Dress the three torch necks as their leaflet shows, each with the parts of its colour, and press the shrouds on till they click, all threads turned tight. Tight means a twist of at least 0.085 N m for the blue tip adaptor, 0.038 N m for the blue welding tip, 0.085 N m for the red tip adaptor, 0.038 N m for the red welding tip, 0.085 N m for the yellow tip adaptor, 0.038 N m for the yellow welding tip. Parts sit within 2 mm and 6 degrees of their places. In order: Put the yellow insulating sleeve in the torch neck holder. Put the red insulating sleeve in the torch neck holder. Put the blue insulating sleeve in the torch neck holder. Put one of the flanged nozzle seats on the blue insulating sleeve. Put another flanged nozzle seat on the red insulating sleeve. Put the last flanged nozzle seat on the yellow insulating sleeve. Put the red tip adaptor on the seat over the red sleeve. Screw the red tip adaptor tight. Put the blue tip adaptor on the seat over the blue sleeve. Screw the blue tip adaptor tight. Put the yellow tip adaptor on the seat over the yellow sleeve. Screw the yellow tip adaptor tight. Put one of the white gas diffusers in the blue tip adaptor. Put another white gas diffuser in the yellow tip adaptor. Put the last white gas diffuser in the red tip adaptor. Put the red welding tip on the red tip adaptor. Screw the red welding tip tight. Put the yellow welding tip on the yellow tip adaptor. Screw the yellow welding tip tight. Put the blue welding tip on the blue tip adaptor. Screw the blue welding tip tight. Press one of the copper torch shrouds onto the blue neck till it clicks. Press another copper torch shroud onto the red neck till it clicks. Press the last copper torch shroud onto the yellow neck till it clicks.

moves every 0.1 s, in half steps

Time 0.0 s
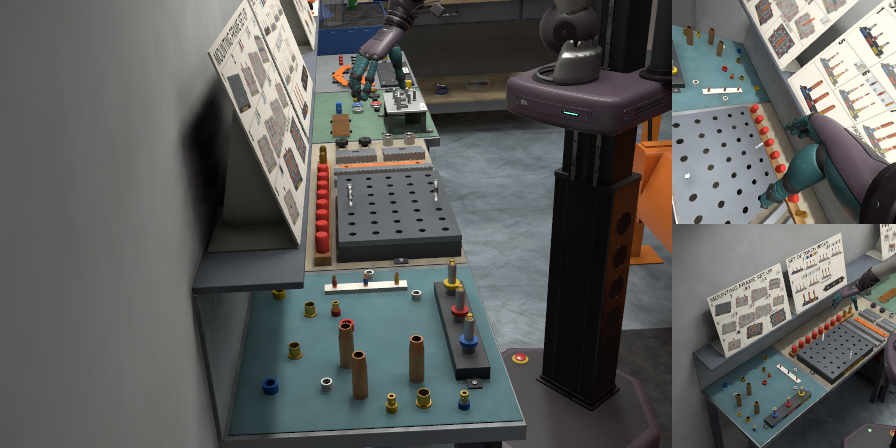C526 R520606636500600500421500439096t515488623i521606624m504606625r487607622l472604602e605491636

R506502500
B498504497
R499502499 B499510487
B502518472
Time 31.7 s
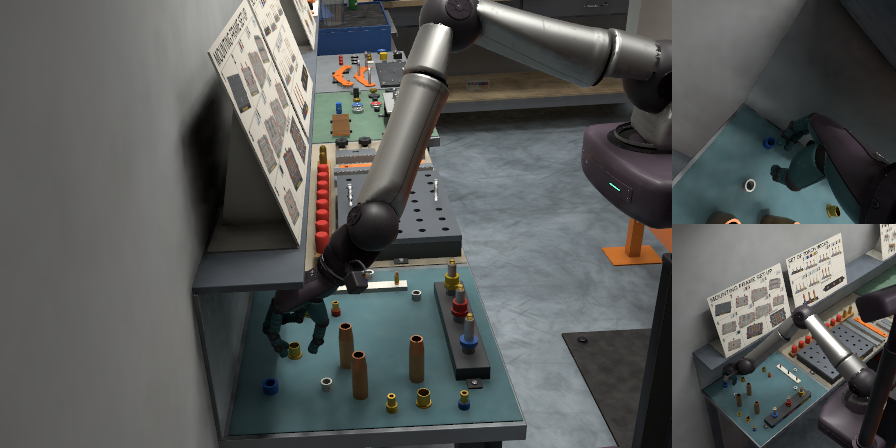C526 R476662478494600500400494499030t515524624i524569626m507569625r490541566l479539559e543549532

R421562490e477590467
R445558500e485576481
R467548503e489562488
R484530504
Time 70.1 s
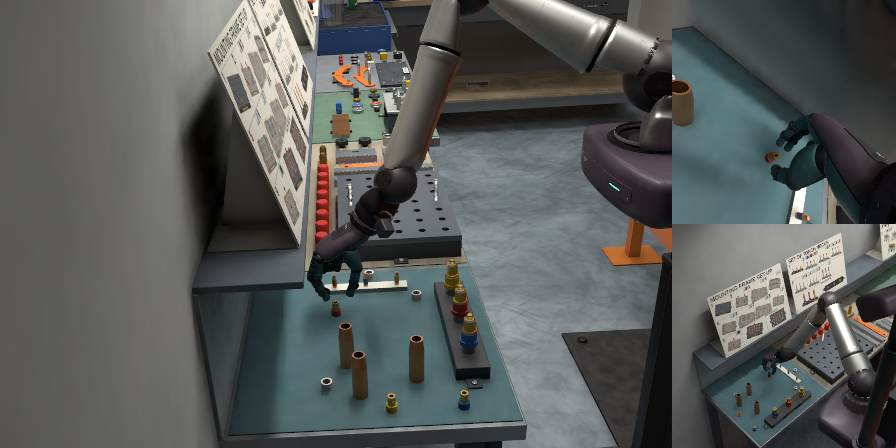C526 R491670530500600500400500498028t515525624i524568626m506568625r490540566l479539560e552541559

hold
hold
hold
hold
R501518501
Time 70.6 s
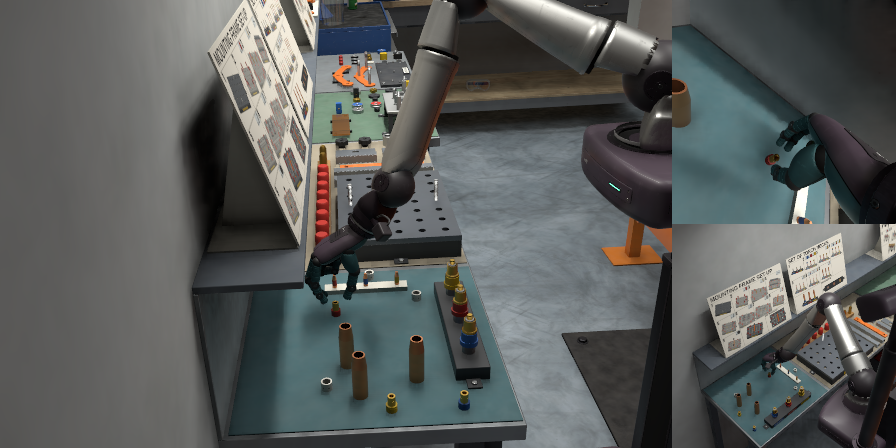C526 R490671530500600500400500498028t515525624i524568626m506568625r490540566l479539560e551542559

R501534501
R503544503
R503538500
R503524500
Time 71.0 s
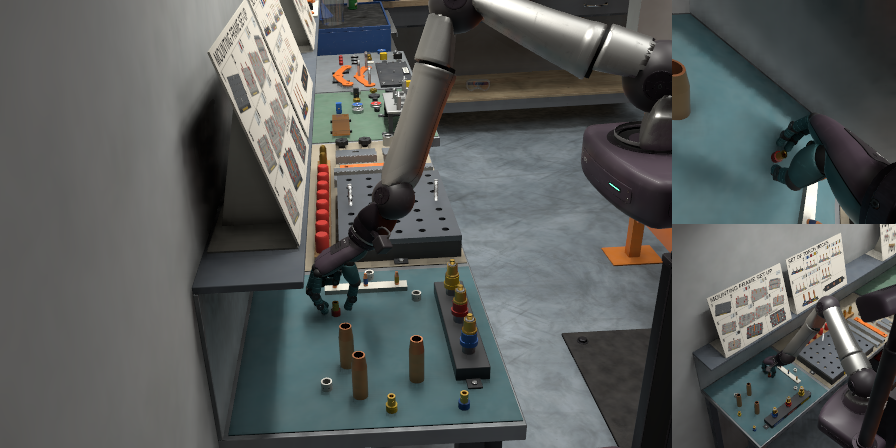C526 R490678530500600500400500498028t515525624i524568626m506568625r490540566l479539560e550548560

R503512500500502500500
hold
hold
hold
Rt500505500i500494500m500495500
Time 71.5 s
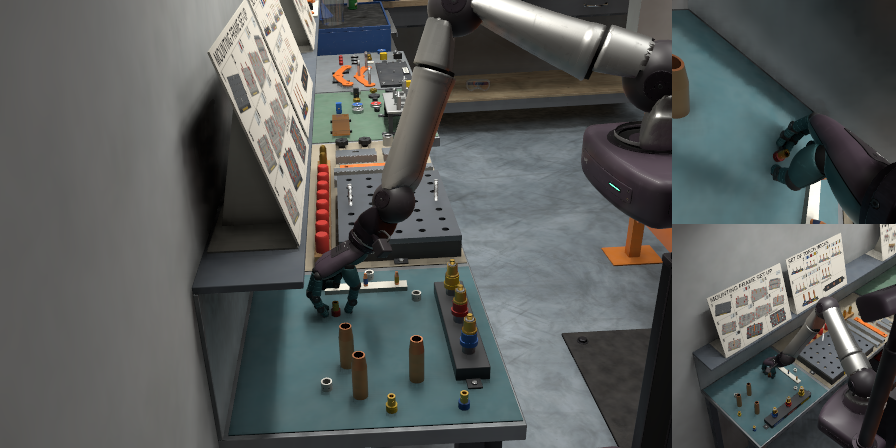C526 R490679530500600500400500499028t515525624i524568626m506568625r490540566l479539560e549549560

hold
Rt500505500i500494500
Rt500505500i500493500m500495500
Rt500504500i500494500m500495500
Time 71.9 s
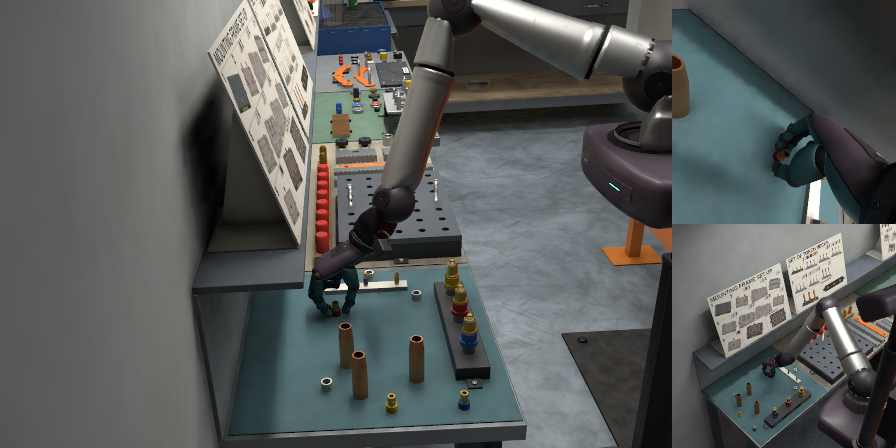C526 R490679530500600500400500499017t515531625i524561626m506563625r490540566l479539560e549549560

Rt500505500i499493500m500495500
Rt500501500i499498499m500495500
Rt500504498i499496498m500499499
Rt501511496i499493497m500497497r500500498l500500498
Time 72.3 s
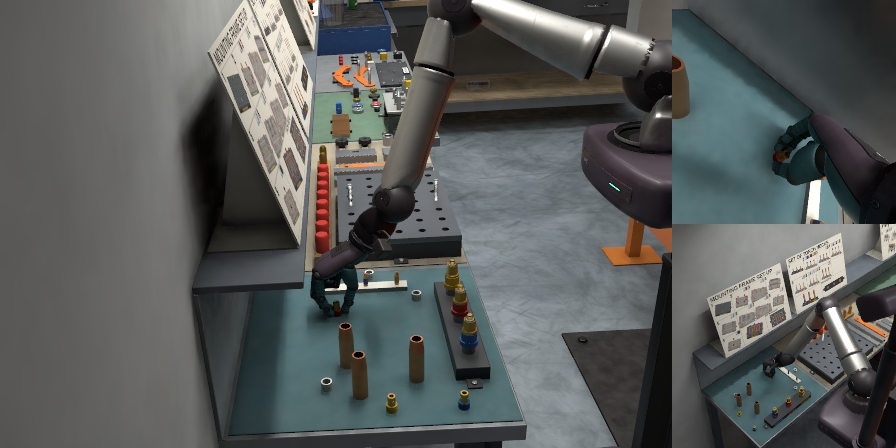C526 R490679530500600500400500499012t515531625i524558626m506559626r490540566l479539560e549549560

Rt502517494i499491497m500495497r500500497
R506496500499496501500t502513496i499493498m500495498l501500497
R521484493499482501500i498493498r500500497
R543470487500464500500r500500497l501500498
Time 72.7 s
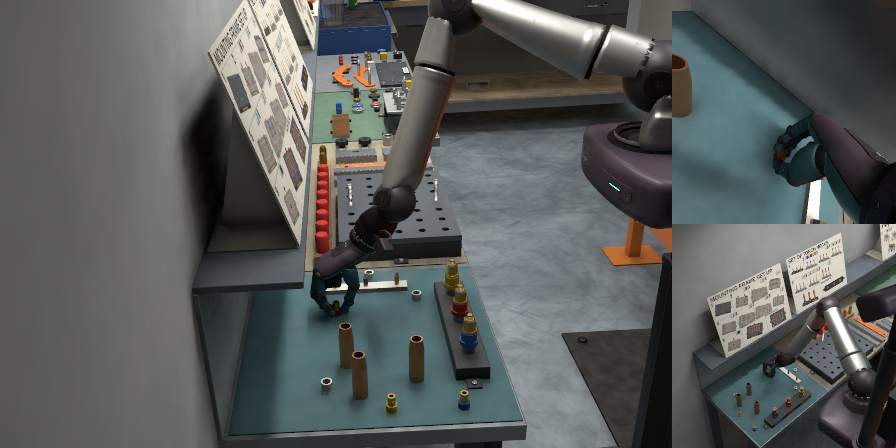C526 R491679530500600500400500496010t515534624i525557626m506559625r491540563l479539557e550549562

R568454479500444500500t501512497l500500498
R590446472500428500500t501513496i498492497r500500497l500500498
R604442470500418500500t502514496i498491497m500494497l500500498
R608440469500412500500t502516495m500493497r499500497l500500498
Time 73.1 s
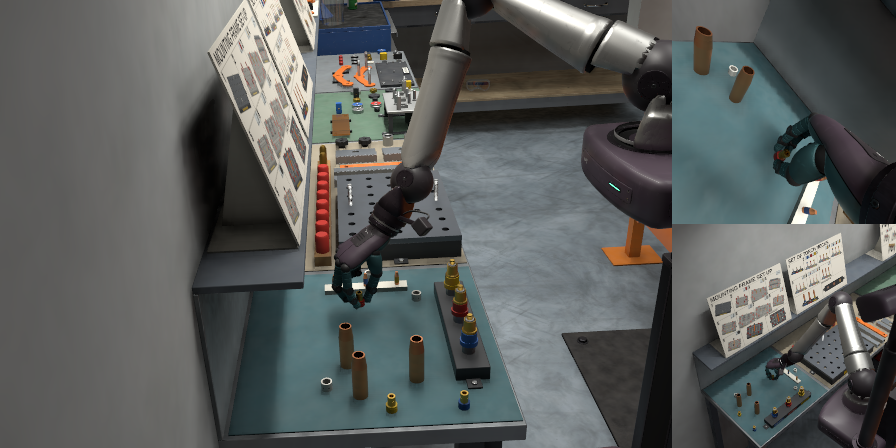C526 R503671525500600500408500461010t515534624i524557626m506559625r491540559l479540554e558543573

R610440467500410500500l500501498
R611440466499410499500r499501498l500501498
R611440466499412499500i498490496
R611440466499412499500e558484547
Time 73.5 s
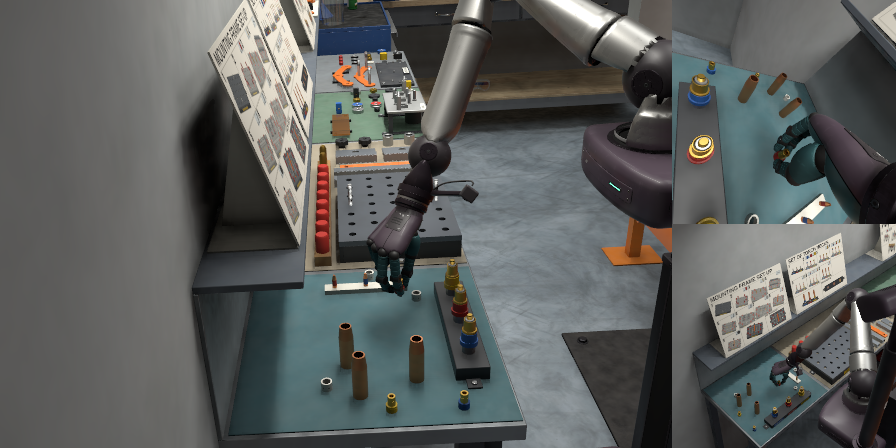C526 R519662520500600500434500425009t515534624i524558626m506559625r490540557l478541552e570539585

R608442466499412499500r500502499l500501499e549484537
R605446466499416499500
R595458470499434499500
R581474475499456499500
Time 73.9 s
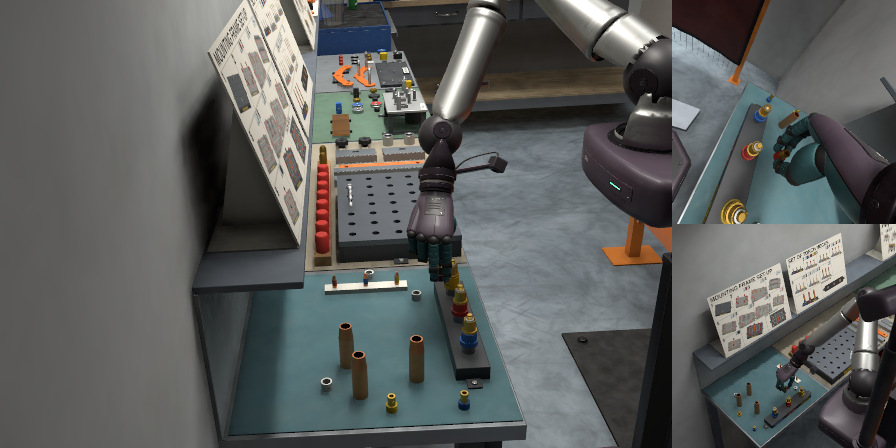C526 R539652514499600500482500402009t515534624i525557625m506559625r490542556l478542551e577536589

R554498484499476499500
R527516491
R510520496
hold
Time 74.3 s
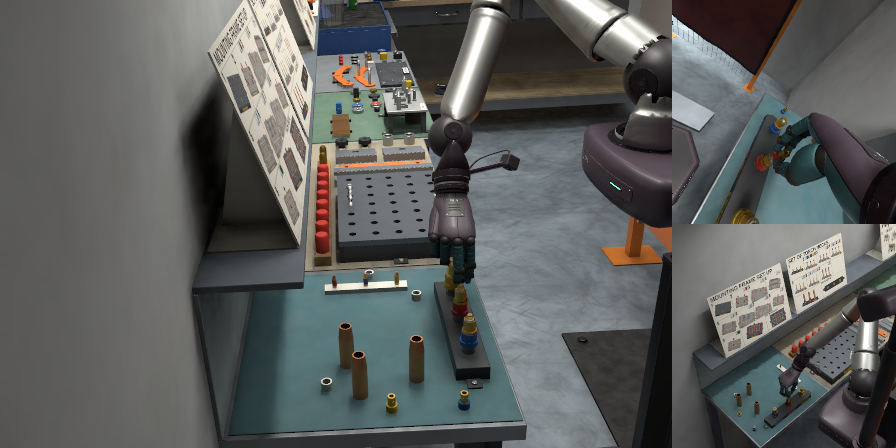C526 R545653512500600500492500400009t515534624i525557625m506559625r490542556l478542551e577537590

R503504500
hold
hold
hold
R500500500499500499500
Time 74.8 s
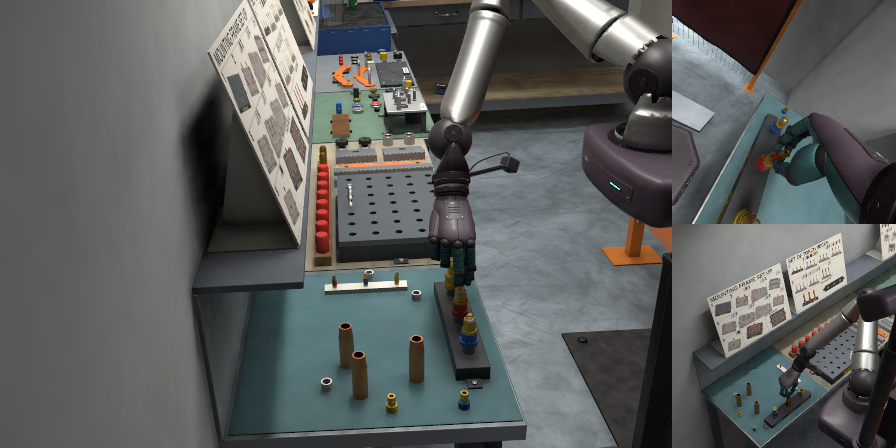C526 R545654512500600500492500400009t515534624i525557625m506559625r490542556l478542551e577538590

R500504500497500497500
R500508500t503516495i497491497m499492497
R501512499
R503512500
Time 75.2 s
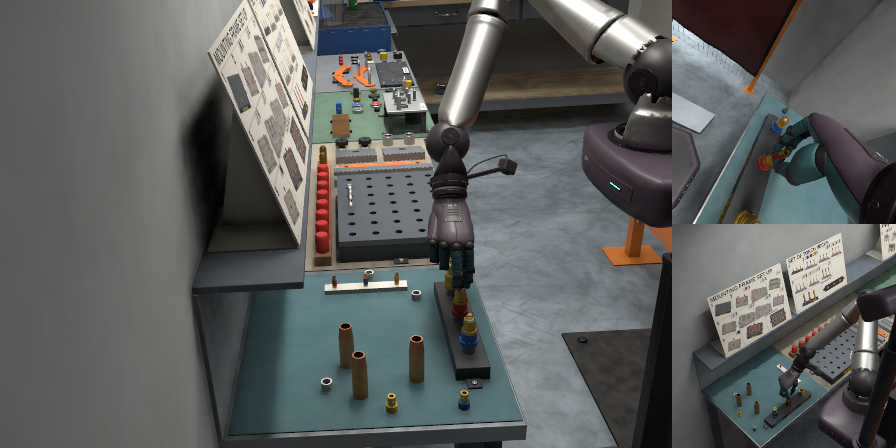C526 R545655512502600498492498400009t516534624i524558626m506558625r490542556l478542551e577540591

hold
R503504500
hold
hold
R503502500500530500500
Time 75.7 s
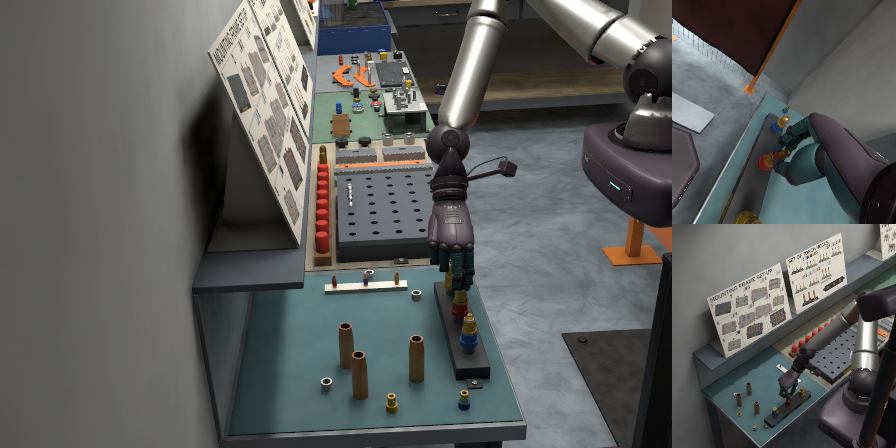C526 R545656512501600498492498400009t516534624i524558626m505558625r490542556l478542551e576541591

R504502502500564500500
R504502502500600500500
R506502503500620500500
R506502503500632500500e464472448
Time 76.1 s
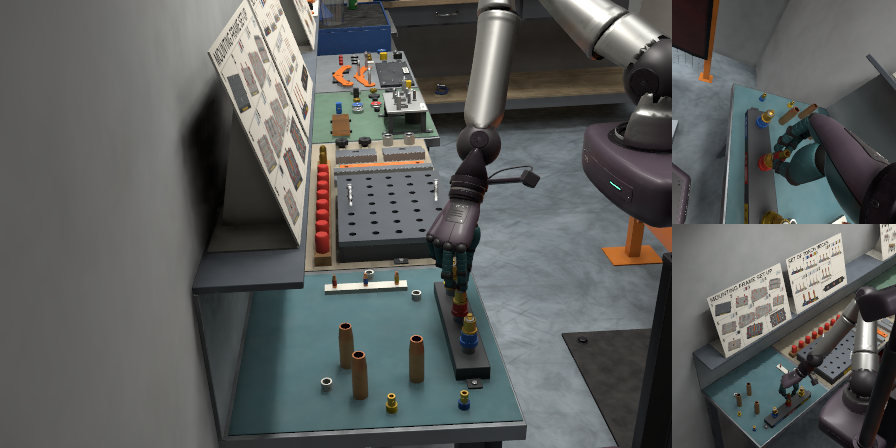C526 R545656511501600497449498414009t516534624i524557626m505558625r490542556l478542551e576535588

R506502503500636500500
R506502503503638500500e424530443
R506502503503638500500t501517494m500494497
R508502503504638499500
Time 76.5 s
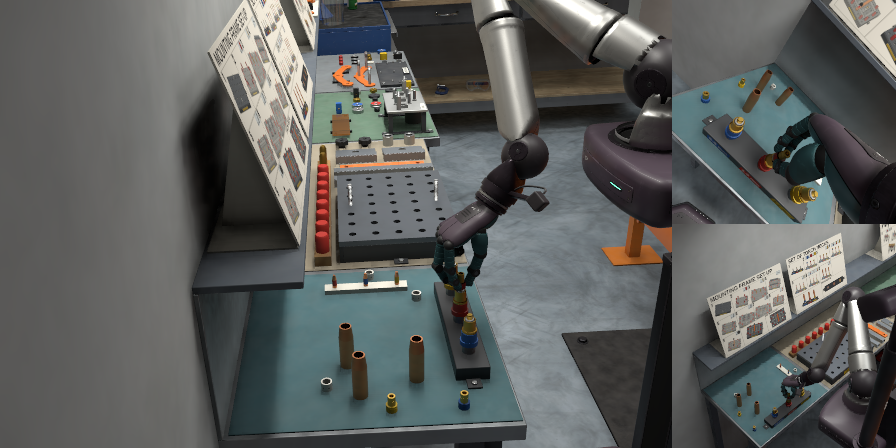C526 R545656511499600497401498485009t515534624i524557626m505558625r490542556l478542551e566537579

R508502503504638499500e403592421
R507502502504638499500e413598423
R508502500503638500500
R508502500501638499500
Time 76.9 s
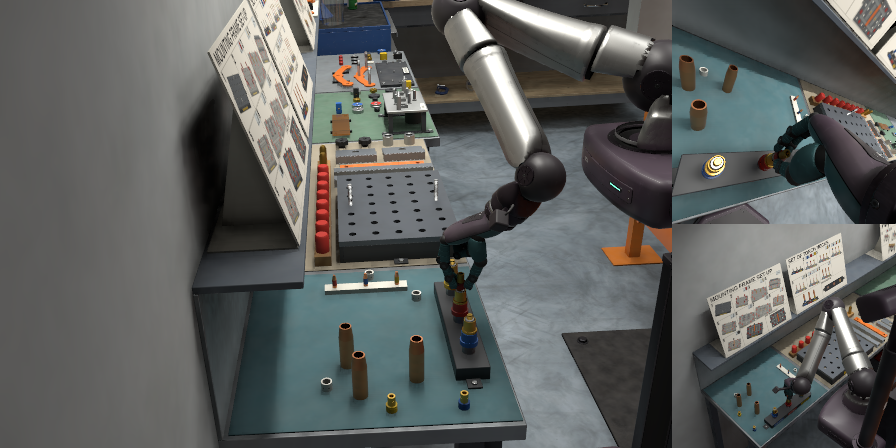C526 R545656511497600499420499559009t515534624i524557626m505559625r490542556l478542551e551552567

R508502500501636499500e457568444
R507502499503636497500e469542447
R507502499503638497500e477514450
R506502497500638497500
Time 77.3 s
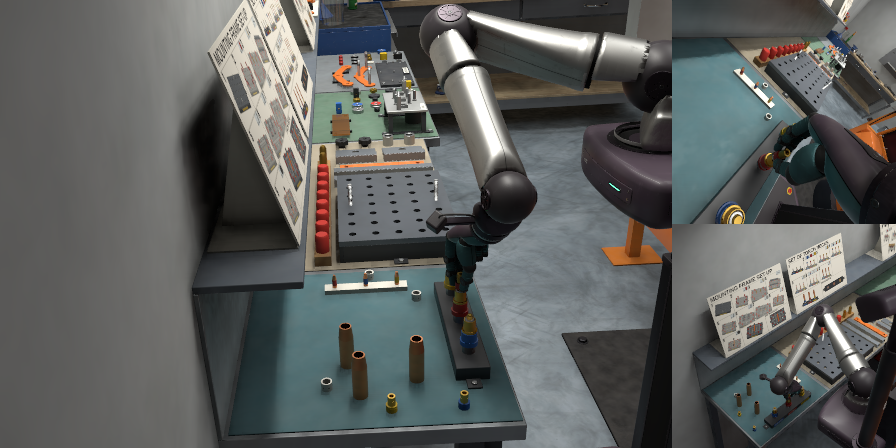C526 R545656511498600501485498599009t515534624i524558626m505559625r490542556l478542551e545560559

R506502497499638499500
R504502499499638499500
R503502500500636497500
R503502500500626497500e514540547
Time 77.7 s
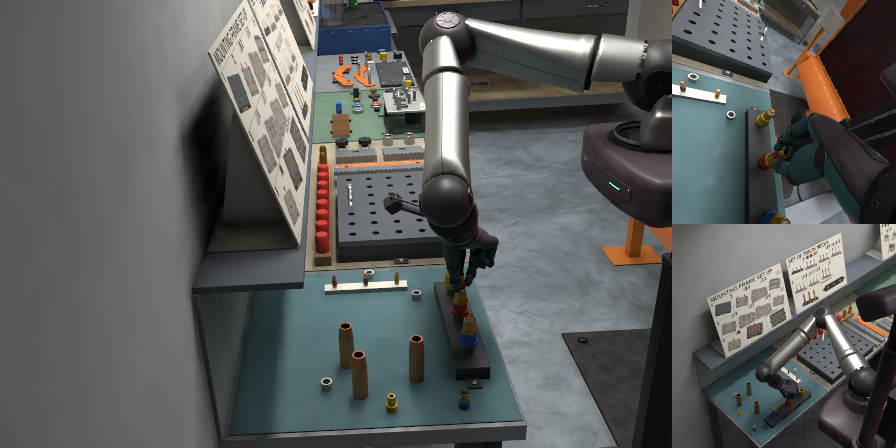C526 R545656511499600502551499586009t515534624i525558626m505558625r490542556l478542551e545564560

R504502502499608499500
R506502500499572499500
hold
hold
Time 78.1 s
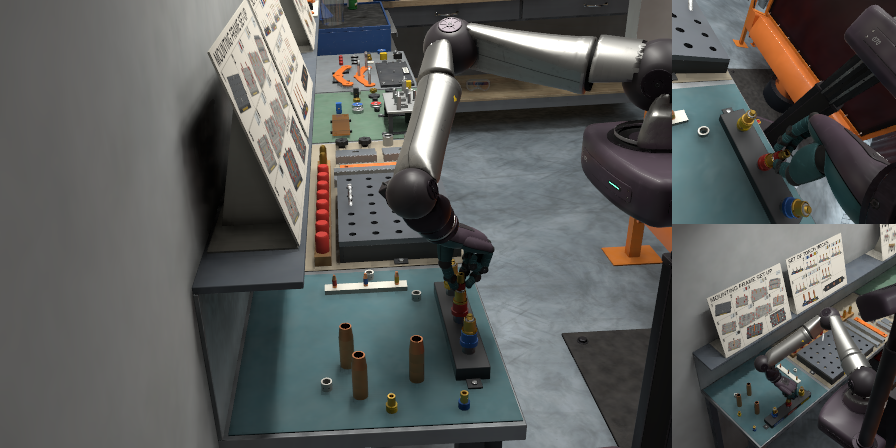C526 R545656511501600503586498552009t515534624i524557626m505558624r490542556l478542551e548568567

hold
hold
R503498500500500500500
hold
hold
R503500500
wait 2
R503498500
Rt500516495i498490496m500495498
hold
R503500500t500508498i499495498m500497499
R504502499500498500500t501500500i500501500m500499500
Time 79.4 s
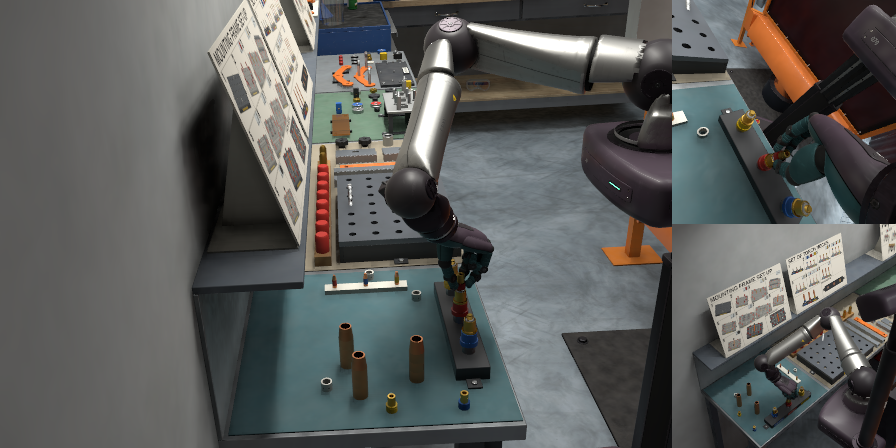C526 R545656511501600503586498551009t515533624i525557626m505558625r490542556l478542551e548568567

R506502500499496501500t501498500i500503500m500502500
R506502500499492501500t500496500i500504500m500504500
R503502500500476500500t500495500i500509500m500507500r500499502l500499501
R501500499500448500500t499495500i499508500r500497503l500500503
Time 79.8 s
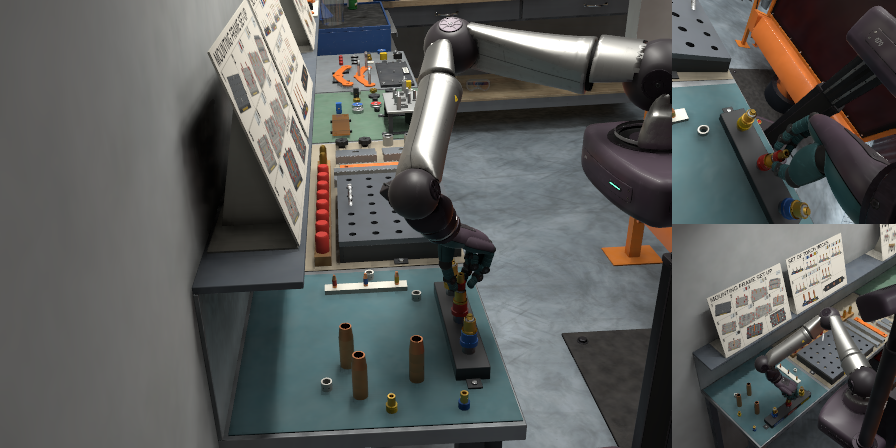C526 R545656511500600502583499555018t515529624i525562626m505562625r490542556l478541551e548567567

R501498499500418500500t500498500i499504500r500498506l500499503
R501498499500392500500t500501500m501501501r500499504l501497504e484476457
R503498500500376500500r500500503l501498505
R503498500500368500500t500501500r500500502
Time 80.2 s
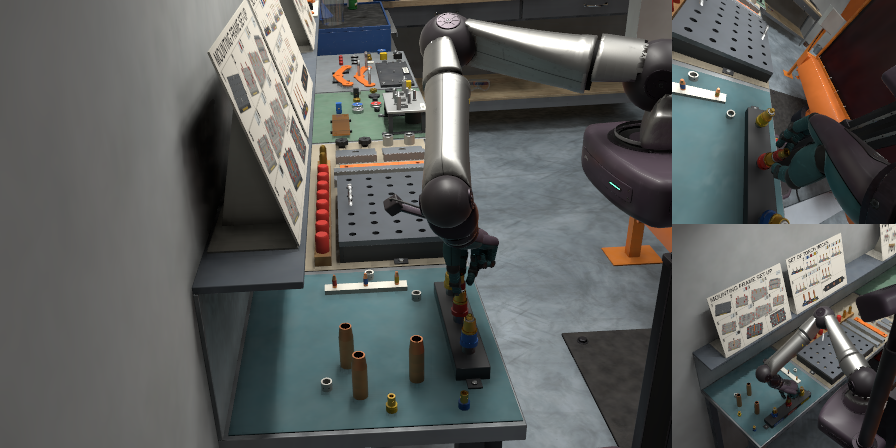C526 R545656511500600501542499591023t515528625i524566626m506565626r490540562l479539556e545564560

R504498502500366500500r500500502e498456472
R506498500500366500500r500500502l500500502
R504498502500366500500r500500502e511448500
R504496502500366500500r500500502
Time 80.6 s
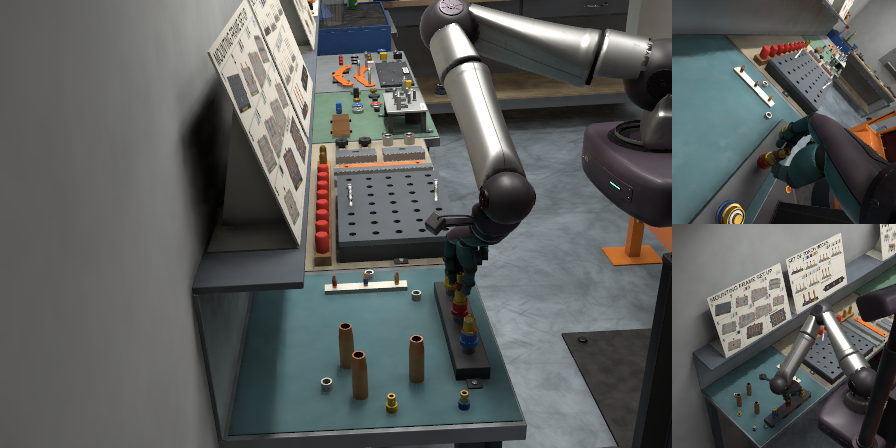C526 R545656511499600500466499594023t515528624i524566626m506565626r490540564l478539559e546556556

R504496504500366500500e532436528
R504496504500366500500
R504498504500366500500e554430559
R503498503500366500500
